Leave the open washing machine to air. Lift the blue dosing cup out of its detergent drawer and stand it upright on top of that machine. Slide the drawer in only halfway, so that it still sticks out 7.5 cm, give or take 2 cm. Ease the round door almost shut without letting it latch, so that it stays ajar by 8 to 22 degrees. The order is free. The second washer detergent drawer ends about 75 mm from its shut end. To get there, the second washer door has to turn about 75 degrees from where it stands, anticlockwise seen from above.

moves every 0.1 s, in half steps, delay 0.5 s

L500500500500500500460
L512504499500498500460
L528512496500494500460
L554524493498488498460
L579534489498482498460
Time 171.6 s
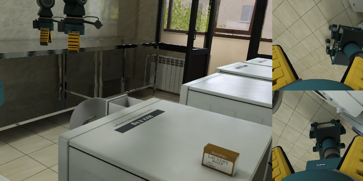C515 R447536494500600500515500401087e404452430 L396540576500600500515500401087e338444537

L595540485496480498472
L599542485496480498500
L601544485498478496500
L601544485498478496500
L601542485498478496500
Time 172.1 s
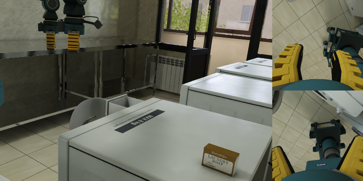C515 R447536494500600500515500401087e404452430 L404544575501600499522499402048e343445541

L603542487498476496500
L601542487498478496500
L601544485496478496500
L603544485496478496500
L601542487498478498500
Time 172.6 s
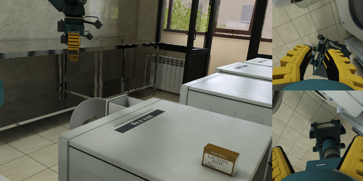C515 R447536494500600500515500401087e404452430 L432556571503600496541496409022e365453552

L599542487498478498500
L601544487498476496500
L603544487498476496500
L605542485498478496500
L599542487498478496500
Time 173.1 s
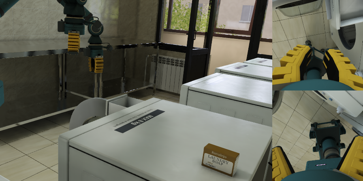C515 R447536494500600500515500401087e404452430 L459568568506600494559492419022e388467556

L597540487498478496500
L583534490498482496500
L562524492498488496500
L534514497500492498500
L512504501
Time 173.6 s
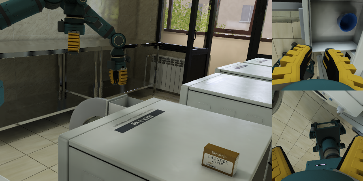C515 R447536494500600500515500401087e404452430 L487579564508599493574489434022e410486552

L502500502
hold
hold
L502512500
L504530498
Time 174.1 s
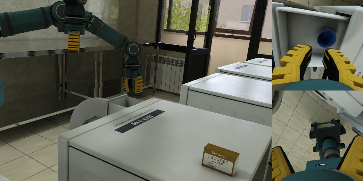C515 R447536494500600500515500401087e404452430 L503587561511599492582487444022e422505547

L506552495
L507566493
L505566493
L505554493
L506542495
L504536498
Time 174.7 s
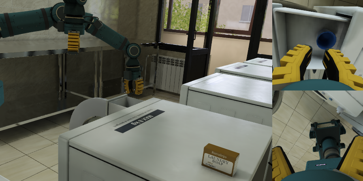C515 R447536494500600500515500401087e404452430 L504589561511599492582486444022e423508546

L502526498
hold
hold
L500500500500500500478
hold
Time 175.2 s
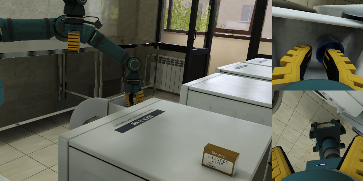C515 R447536494500600500515500401087e404452430 L506605560511599492582486444022e426520545

hold
hold
hold
hold
L500500500
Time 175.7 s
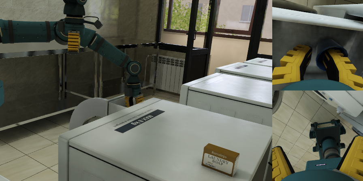C515 R447536494500600500515500401087e404452430 L506608559511599492582486444022e427523544

hold
L498498502
L491486507
L485468511
L483442512
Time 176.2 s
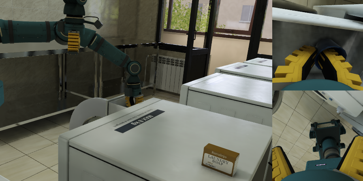C515 R447536494500600500515500401087e404452430 L506608560511599492582486444002e427523544

L487424509e479436514
L494408505e479436510
L498408500
L502424500
L500450500
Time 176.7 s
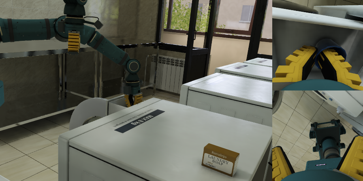C515 R447536494500600500515500401087e404452430 L504605561511599492582486444001e425518546

L500476500
hold
hold
R500500496 L500502498
R496498482 L502500482
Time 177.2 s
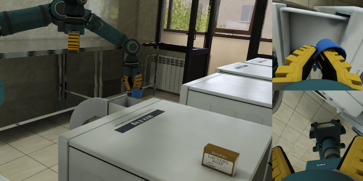C515 R447536494500600500515500401087e404452430 L502583562512599492582486444001e421502548

R491494463 L504500457
R484490435 L508498427
R480486413 L510498405
R477486400 L510498391
R475486396 L510498387
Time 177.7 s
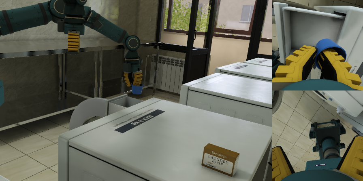C515 R447536494500600500515500401087e404452430 L502580561511599492582486444001e420501547

R475486398 L510500387
R475484398 L510500387
R477484400 L510498389
R477486404 L510500387
R481490425 L510500387
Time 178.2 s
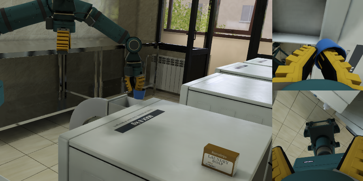C515 R442533473500600500515500401087e396446416 L505580539511599492582487444001e423496538

R488494451 L510498387
R496496478 L510500391
R499498494 L512500390e511522441
L510500389
L509502395
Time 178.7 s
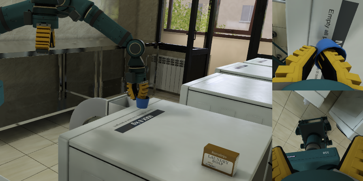C515 R436529446500600501515500401087e380443398 L508579508511599492582487444001e427494522

L506518413
L505534443
L504534476
L501526494498500498511
L500516500
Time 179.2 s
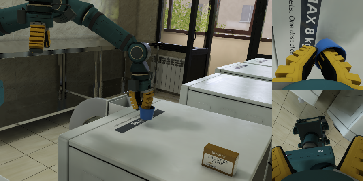C515 R434528442500600500515500401087e375443394 L511579478511599492582487444001e430498505

L500506500500500500500
hold
hold
hold
hold
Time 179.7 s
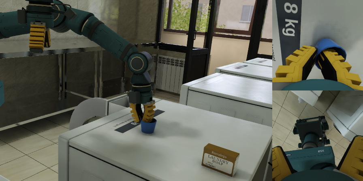C515 R435528442500600500515500401087e375443394 L512586467512599492582486444001e432506496

hold
L498480502
L494458505
L493436507
L487432515500502500481
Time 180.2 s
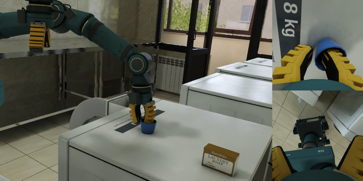C515 R434528442500600500515500401087e375443394 L512587467511599492582486444018e432507495

L481444538504510496500
L474470565509520493500
L468494587513526489500
L465510598515528489500
L463516606515530487500
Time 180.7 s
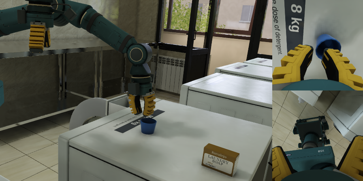C515 R434528442500600500515500401087e375443394 L511577468512599492582486444018e430501497

L463516606515532487500
L463518604515532489500
L463518604515530489500e473474561
L463516604515530487500
L463516606515532487500
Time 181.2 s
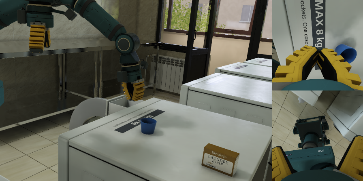C515 R435528442500600500515500401087e375443394 L502573489520598499567486427000e423484508

L463516604515532487500
L463518604515530487500
L463518602515530489500
L465516602515530489500
L465516604515530487500
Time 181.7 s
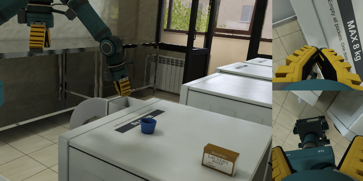C515 R435528442500600500515500401087e375443394 L492577517532595504541490409000e415475524

L461518606515530487500
L463516602513530487500
L463516604515530487500
L463518604515530487500
L469520597513530489500
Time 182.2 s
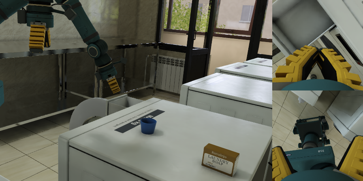C515 R435528442500600500515500401087e375443394 L482582545545589506512501401000e408472537

L479534578511524491500
L494550549507516491500
L513564511504510496500
L525568490
L536548477
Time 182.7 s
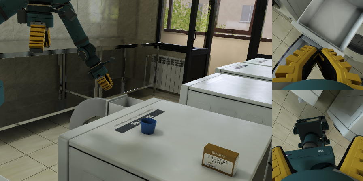C515 R435528442500600500515500401087e375443394 L472587573557582503484515402000e399476555

L540524472
L543506468
L545500468
L547498468
L547498468
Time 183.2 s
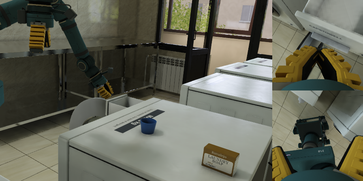C515 R435528442500600500515500401087e375443394 L473601580561580500474520406000e402489564

L543498470
L540498472
L534498477
L524498482
L513500491
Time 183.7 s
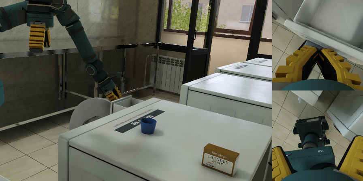C515 R434528442500600500515500401087e375443394 L485603572560580500474520405000e410494559

L506500495
hold
hold
L485496509500502504500
L470490519501504510500
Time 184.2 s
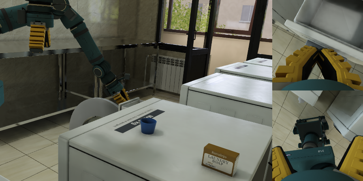C515 R435528442500600500515500401087e375443394 L494603566560580500474520405000e414497556

L459486532503504514500
L455484538503506516500
L453484536502508518540
L444488545502508522540
L433492560502510526540
L428500575503512530540
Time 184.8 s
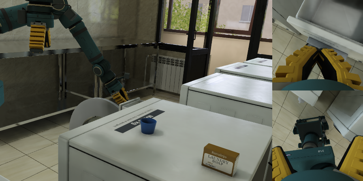C515 R435528442500600500515500401087e375443394 L491602567558582500472519406000e409497561

L429510581503514530529
L431514581505514530500
L431516581505512530500
L433516578505510530500
L435516578503510530500
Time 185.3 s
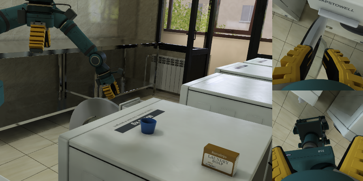C515 R435528442500600500515500401087e375443394 L477598580541591499462516409033e391501579

L448512565502510524500
L460508548504508518500
L476504526503504512500
L491502511
hold
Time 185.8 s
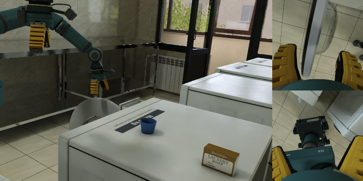C515 R434528442500600500515500401087e375443394 L457601601514599499449506414064e382506586

hold
L502502500
L500518500
L500540500
L500560500
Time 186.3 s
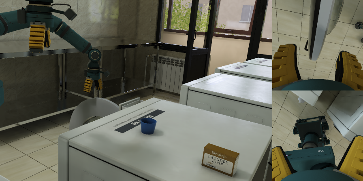C515 R434528442500600500515500401087e375443394 L448603612500600500444500417064e381509587

L500570498500500500486e510554505
L493558487500496500500
L484542473500490498500
L474520454502482498500
L462510431500474500500
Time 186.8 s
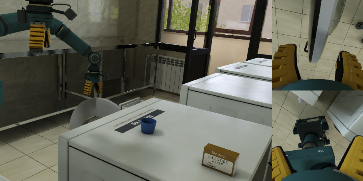C515 R434528442500600500515500401087e375443394 L448609612500600500444500417064e382512587

L458504413500468502500
L459500401498464502500
L464500391498462500500e520446474
L472500392500462500500e531452467
L482500391500462500500e544458458
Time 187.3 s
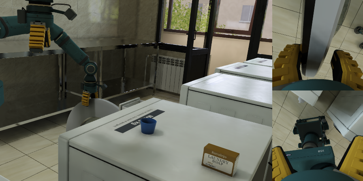C515 R434528442500600500515500401087e375443394 L444621605501600500452501412051e383517588

L490500390500462500500e554462449
L496500390498462500500
L503500395498464502500
L505500417500470502500
L507500441500478500500
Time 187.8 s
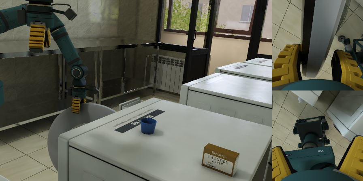C515 R434528442500600500515500401087e375443394 L435621578500600500484500401051e387502582

L508500455500484500500
L507500465500488500500e516500482
L507500469500490500500
L507500469500488500500
L507500469500488500500
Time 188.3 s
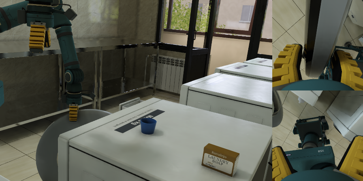C515 R435528442500600500515500401087e375443394 L435621552500600500515500401051e403495567

L509500471500490500500
L509500471500490500500
L510500473500490500500
L505500484
hold
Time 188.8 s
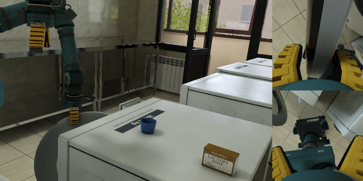C515 R435528442500600500515500401087e375443394 L437621542500600500526500404051e408494561

L500500500
hold
L502500498
L507500485498494500500
L513500469498488500500
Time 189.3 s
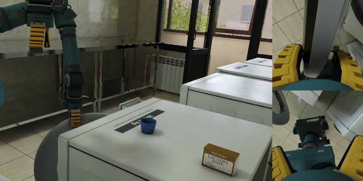C515 R435528442500600500515500401087e375443394 L439621536500600500533500406051e412494556

L523500448500482500500
L532500431500476500500
L536500431500474500500
L535500439500476500500e525512464
L532500449500480500500e520512472
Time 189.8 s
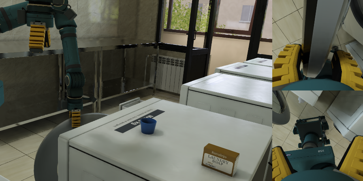C515 R434528442500600500515500401087e375443394 L440621534500600500536500407051e412495555

L528500457500484500500e516510474
L523500466500486500500e514508477
L518500476500490500500e509506485
L511498487500494500500e505504491
L504500496e502502498
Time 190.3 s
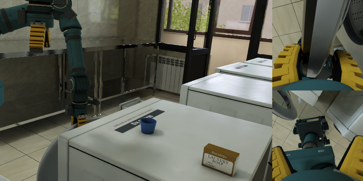C515 R435528442500600500515500401087e375443394 L448621518500600500555500417051e420497545

hold
hold
L500484502500500498507
L500466500
L500448500
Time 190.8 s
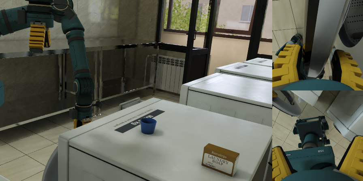C515 R435528442500600500515500401087e375443394 L453621511500600500563500422051e423499540

L498436502500500502533
L491422507
L479416514e448438527
L466416523e439434532
L457428530500500500500e436438530
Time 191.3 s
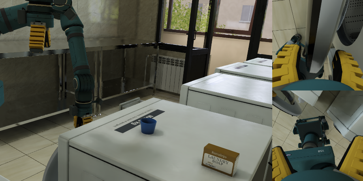C515 R435528442500600500515500401087e375443394 L453616511501600500563500422059e421496540

L462448525
L474468518
L487484509
hold
L500500500
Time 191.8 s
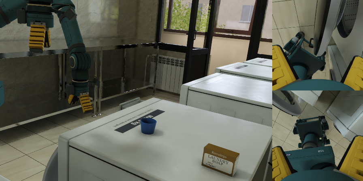C515 R435528442500600500515500401087e375443394 L447595515500600500563500422087e410480546

hold
hold
hold
hold
hold
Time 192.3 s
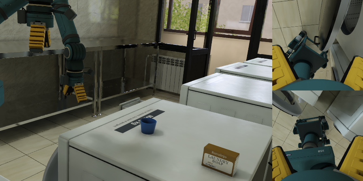C515 R434528442500600500515500401087e375443394 L442588518500600500563500422087e401473549

hold
hold
hold
hold
hold
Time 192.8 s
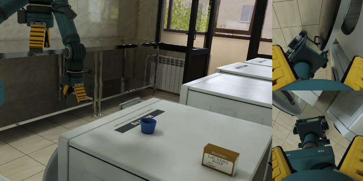C515 R435528442500600500515500401087e375443394 L443588518500600500563500422087e401473549

done
